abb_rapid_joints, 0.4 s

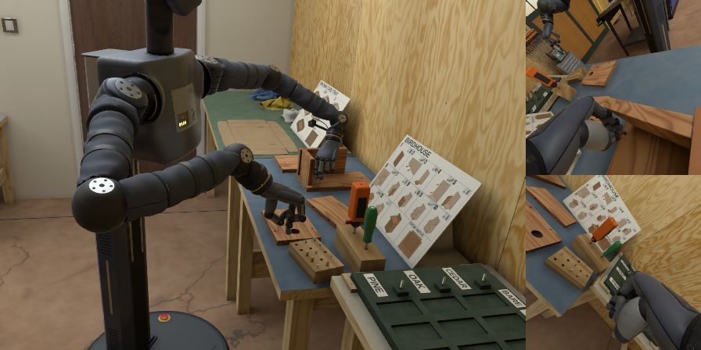R joints 57 62 -69 131 40 -60 32, 476 -169 189, 22 -8 -97, 77 63 12, 0, tips 21 44 80, 18 46 124, 6 44 74, -10 40 66, -23 38 59. L joints 72 70 -102 61 135 -79 -122, 430 499 64, 0 0 -100, 15 99 0, 0, tips 15 -40 125, 24 -51 126, 6 -55 125, -10 -41 63, -21 -39 57. Torso joints 746. Base. Camera 679 -1088 723, -27 88 -39, 95 31 6
T_ROB_R: MoveAbsJ [57.0,61.6,-69.4,131.3,40.5,-59.8,31.7], vmax, fine, tool0;
T_ROB_R: g_MoveTo 0.0;
T_ROB_R: Set_thumb [20.7,44.2,80.2];
T_ROB_R: Set_index [17.8,46.2,124.0];
T_ROB_R: Set_middle [6.4,43.7,74.1];
T_ROB_R: Set_ring [-10.1,39.8,65.9];
T_ROB_R: Set_little [-22.6,38.3,59.4];
T_ROB_L: MoveAbsJ [72.4,69.8,-102.3,60.5,134.8,-78.6,-122.0], vmax, fine, tool0;
T_ROB_L: g_MoveTo 0.0;
T_ROB_L: Set_thumb [14.8,-40.1,124.7];
T_ROB_L: Set_index [24.1,-51.1,125.7];
T_ROB_L: Set_middle [6.2,-54.5,125.5];
T_ROB_L: Set_ring [-9.8,-41.0,62.8];
T_ROB_L: Set_little [-21.4,-39.3,56.5];
Set_torso [745.7];
Set_base [0.0,0.0,0.0];

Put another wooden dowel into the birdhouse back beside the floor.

T_ROB_R: Set_thumb [21.5,44.3,80.7];
T_ROB_R: Set_index [18.2,47.7,124.5];
T_ROB_R: Set_middle [6.4,43.8,74.1];
T_ROB_R: Set_ring [-10.0,39.8,65.8];
T_ROB_R: Set_little [-22.6,38.3,59.3];
T_ROB_L: MoveAbsJ [70.4,68.6,-102.1,59.0,135.4,-77.7,-123.2], vmax, fine, tool0;
T_ROB_L: g_MoveTo 0.5;
T_ROB_L: Set_thumb [15.1,-44.2,123.8];
T_ROB_L: Set_index [23.4,-48.9,125.0];
T_ROB_L: Set_middle [6.1,-52.3,124.5];
T_ROB_L: Set_ring [-9.9,-41.1,62.7];
T_ROB_L: Set_little [-21.1,-39.3,56.4];
